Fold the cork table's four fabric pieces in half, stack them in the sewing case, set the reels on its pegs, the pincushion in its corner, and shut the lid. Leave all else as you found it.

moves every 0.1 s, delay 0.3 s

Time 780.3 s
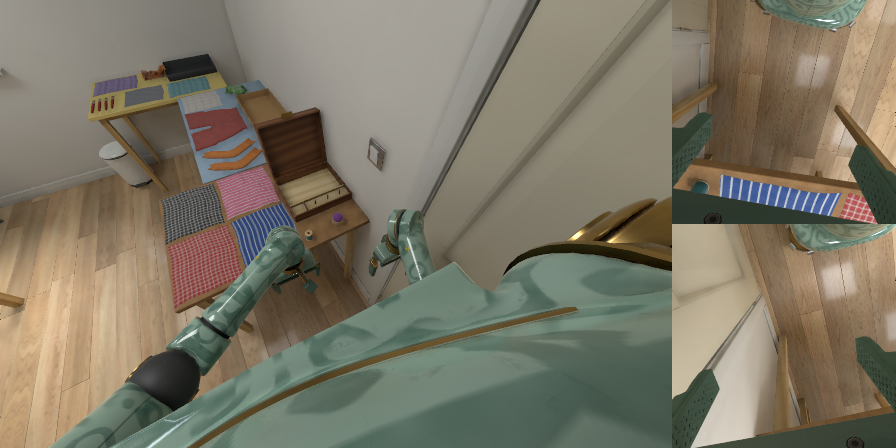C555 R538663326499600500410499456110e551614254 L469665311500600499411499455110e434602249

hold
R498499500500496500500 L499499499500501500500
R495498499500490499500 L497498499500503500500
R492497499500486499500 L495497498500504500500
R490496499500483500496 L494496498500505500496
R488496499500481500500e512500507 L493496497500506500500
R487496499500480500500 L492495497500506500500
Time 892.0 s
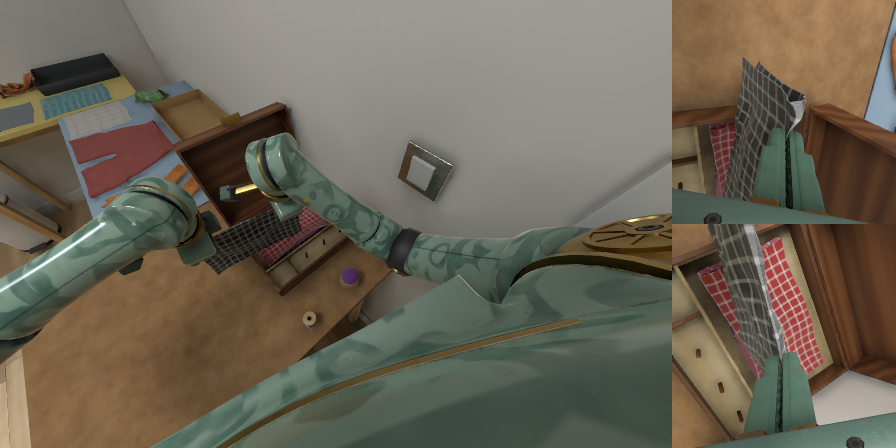C555 R464605336477591536451458576002e533599303 L428606313477590536451457576002e387571248

hold
R504499514501498500500 L506500512501498501500
R509500529502496501500 L512500524501496501500
R511501535501496502500 L514499529501496501500
R509500533502496502500 L513499528502497501500
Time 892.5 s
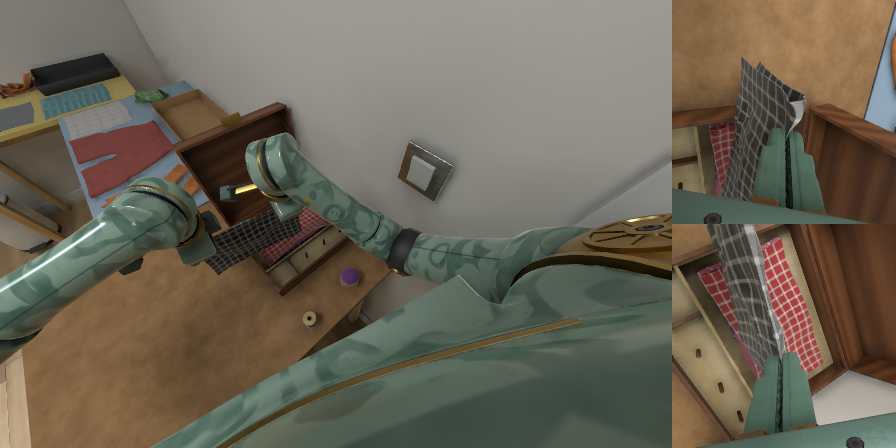C555 R464605337477590536450457576002e533599303 L429606314477590536450457575002e387571248

R507499530502497501500 L510499525502497501500
R506499528502497501500 L508499524502496501500
R505500527502497501500 L507499524502497502500
R503500525502497501500 L505499522502497502500
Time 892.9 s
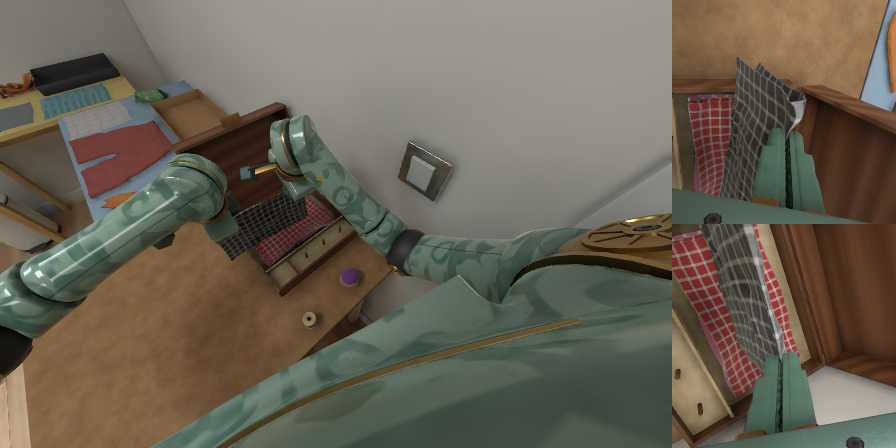C555 R467605351472589536447455571002e534599303 L434606326473589536447455572002e395570257

R500499522502498501500e491497500 L503499519502498501500
R498499520502498501500e486497497 L500499517502498501500
R496500518502498501500e486496498 L497500517502498501500
R495502518e488495500 L496502517
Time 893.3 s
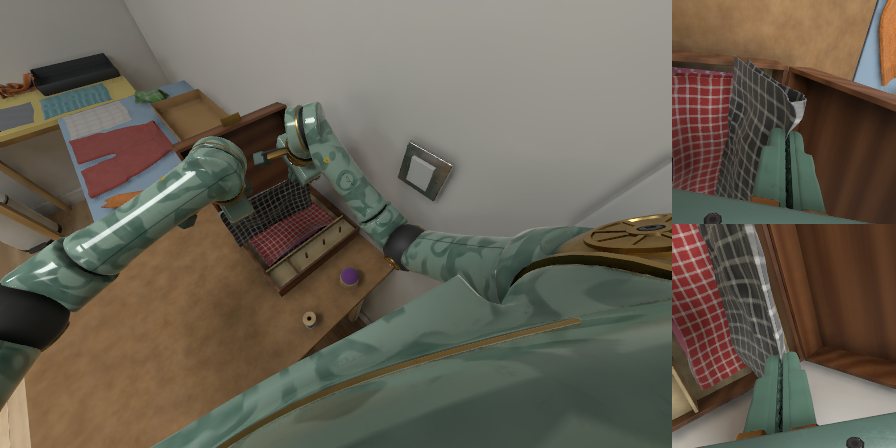C555 R469605363470588536444453568002e533597305 L437606336469588536444453568002e403569264

R494504519501499501500e485495499 L495504517502499501500
R493505518502498501500e482495497 L494505517502498501500
R493506516e485495497 L493506515
R493507514502499501500 L494507513501499501500
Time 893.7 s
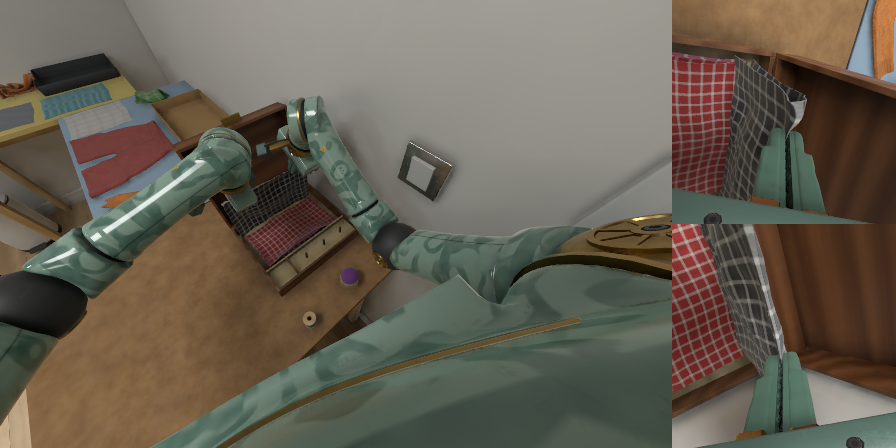C555 R467606373467587537443451566002e525595304 L435607345467587537443450565002e409568268

R495508510 L496508510
R497508506 L498508506
R499509502 L499509502501500500500
R501510500 L500510499
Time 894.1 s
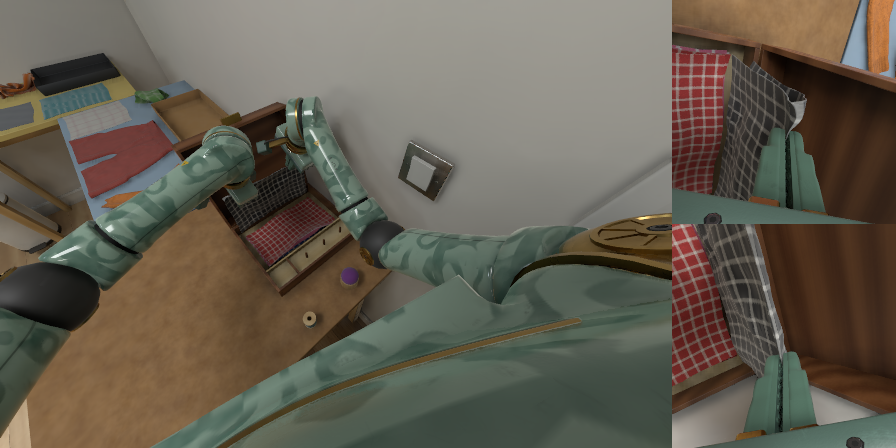C555 R464609379466586538442449564002e520593304 L433611351465586537442449564002e412567270

R502511498 L501512498
R503512497 L502512498
R503512497 L503512497
R504511496 L504511496
